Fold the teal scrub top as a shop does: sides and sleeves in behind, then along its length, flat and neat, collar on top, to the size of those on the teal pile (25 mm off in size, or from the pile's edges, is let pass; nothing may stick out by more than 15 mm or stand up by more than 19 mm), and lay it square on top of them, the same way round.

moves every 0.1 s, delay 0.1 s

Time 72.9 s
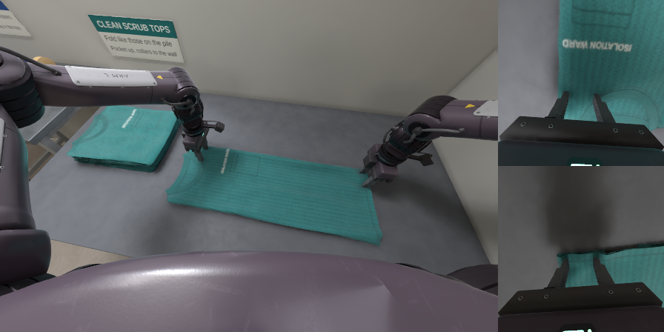C557 R602640326500600500480500402045e618523269 L456640354500600500480500402046e412536305 E500557

L499505499
L499505499
R500501499
hold
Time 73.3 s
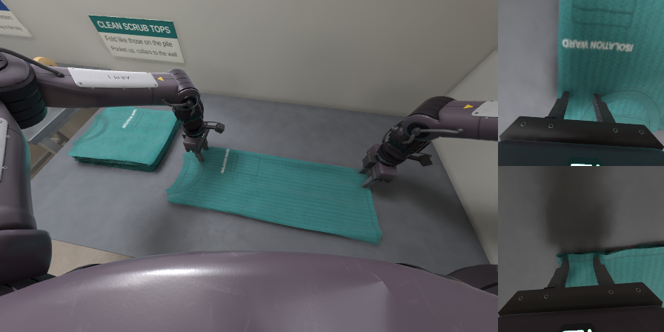C557 R601640326500600500480500402045e618523270 L456641355500600500480500402046e412536306 E500557

R499501499
R499501499 L499504499
L499504499500499500500
hold
hold
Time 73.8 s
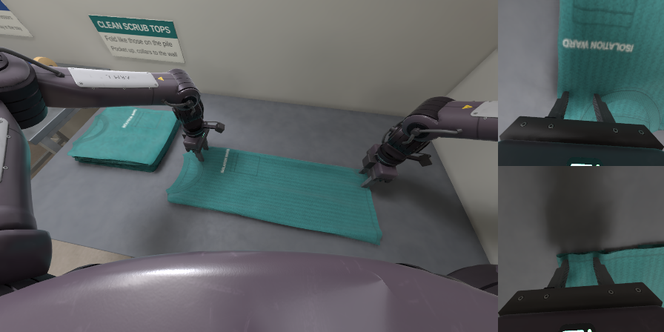C557 R601641326500600500480500402045e618523270 L456641355500600500481500402046e412536306 E500557

R500501499500500500490 L499504499500500500490
R500501499500500500490 L499504499500500500490
R499501499500500500490 L499503499500500500490
hold
R500502499500500500490 L499504499500500500490
L499504498500500500490
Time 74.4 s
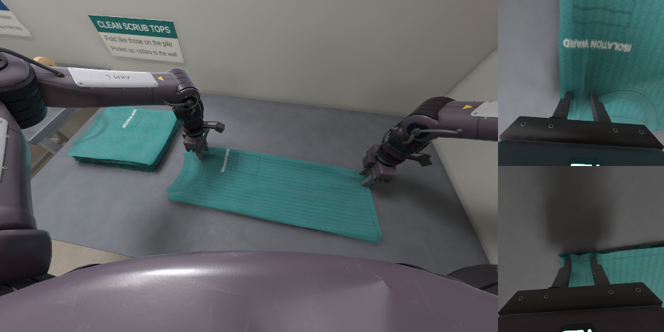C557 R601641326500600500480500402036e618523270 L456641355500600500481500402036e412536306 E500557

R500501499
hold
L499504498500500500497
hold
